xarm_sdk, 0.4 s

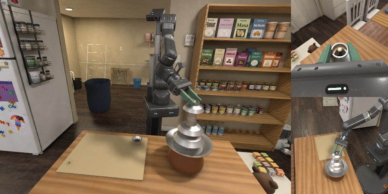R 619 -17 335, 73 47 -50, 55 -84 0, 42. Base. Camera 1148 -330 565, -92 16 -35, 16 99 3
arm.set_servo_cartesian([619.0, -17.0, 335.2, -179.8, -60.1, 32.9])
arm.set_gripper_position(325)
base.move(0.0, 0.0, 0.0)

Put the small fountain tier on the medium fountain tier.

arm.set_servo_cartesian([618.4, -17.4, 330.7, -179.8, -60.1, 32.9])
arm.set_gripper_position(248)
base.move(0.0, 0.1, 0.0)
